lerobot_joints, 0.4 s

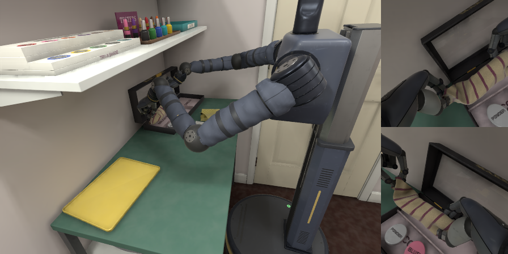R joints 67 40 -72 80 68 -49 31, 666 -159 561, -3 28 -96, 97 23 3, 13, tips 15 31 124, 24 60 125, 6 57 125, -10 41 63, -21 40 57. L joints 51 9 -42 79 24 -74 38, 670 18 573, 5 -18 -98, -99 10 -6, 0, tips 15 -42 123, 24 -54 125, 6 -53 124, -10 -43 56, -22 -42 51. Torso joints 684. Base. Camera 141 797 1021, 33 -80 -50, -94 -35 -6
{"right_j1.pos": 66.9, "right_j2.pos": 40.1, "right_j3.pos": -71.5, "right_j4.pos": 80.2, "right_j5.pos": 68.2, "right_j6.pos": -48.6, "right_j7.pos": 30.6, "right_grip.pos": 13, "right_thumb_x.pos": 15.0, "right_thumb_y.pos": 30.7, "right_thumb_z.pos": 123.8, "right_index_x.pos": 24.1, "right_index_y.pos": 60.0, "right_index_z.pos": 125.1, "right_middle_x.pos": 6.1, "right_middle_y.pos": 57.0, "right_middle_z.pos": 124.7, "right_ring_x.pos": -10.3, "right_ring_y.pos": 40.8, "right_ring_z.pos": 63.0, "right_little_x.pos": -21.1, "right_little_y.pos": 39.5, "right_little_z.pos": 57.4, "left_j1.pos": 51.1, "left_j2.pos": 9.3, "left_j3.pos": -42.2, "left_j4.pos": 79.4, "left_j5.pos": 23.8, "left_j6.pos": -74.1, "left_j7.pos": 38.3, "left_grip.pos": 0, "left_thumb_x.pos": 15.3, "left_thumb_y.pos": -41.6, "left_thumb_z.pos": 122.6, "left_index_x.pos": 23.7, "left_index_y.pos": -53.9, "left_index_z.pos": 124.7, "left_middle_x.pos": 5.9, "left_middle_y.pos": -52.9, "left_middle_z.pos": 124.2, "left_ring_x.pos": -10.3, "left_ring_y.pos": -43.2, "left_ring_z.pos": 56.0, "left_little_x.pos": -21.9, "left_little_y.pos": -41.8, "left_little_z.pos": 51.1, "t1.pos": 684.2, "forward.pos": 0.0, "left.pos": 0.0, "turn_left.pos": 0.0}

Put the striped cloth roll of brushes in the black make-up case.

{"right_j1.pos": 66.1, "right_j2.pos": 42.1, "right_j3.pos": -69.3, "right_j4.pos": 74.5, "right_j5.pos": 74.9, "right_j6.pos": -47.6, "right_j7.pos": 20.1, "right_grip.pos": 12, "right_thumb_x.pos": 14.9, "right_thumb_y.pos": 31.0, "right_thumb_z.pos": 124.2, "right_index_x.pos": 23.9, "right_index_y.pos": 58.9, "right_index_z.pos": 124.8, "right_middle_x.pos": 6.1, "right_middle_y.pos": 57.3, "right_middle_z.pos": 124.7, "right_ring_x.pos": -10.5, "right_ring_y.pos": 41.0, "right_ring_z.pos": 62.8, "right_little_x.pos": -20.6, "right_little_y.pos": 39.4, "right_little_z.pos": 57.3, "left_j1.pos": 53.9, "left_j2.pos": 2.2, "left_j3.pos": -44.0, "left_j4.pos": 70.2, "left_j5.pos": 20.5, "left_j6.pos": -71.0, "left_j7.pos": 39.8, "left_grip.pos": 0, "left_thumb_x.pos": 16.5, "left_thumb_y.pos": -52.7, "left_thumb_z.pos": 118.5, "left_index_x.pos": 22.0, "left_index_y.pos": -46.8, "left_index_z.pos": 121.8, "left_middle_x.pos": 5.5, "left_middle_y.pos": -46.4, "left_middle_z.pos": 121.1, "left_ring_x.pos": -10.4, "left_ring_y.pos": -43.5, "left_ring_z.pos": 55.8, "left_little_x.pos": -21.4, "left_little_y.pos": -41.7, "left_little_z.pos": 51.1, "t1.pos": 684.3, "forward.pos": 0.0, "left.pos": 0.0, "turn_left.pos": 0.0}
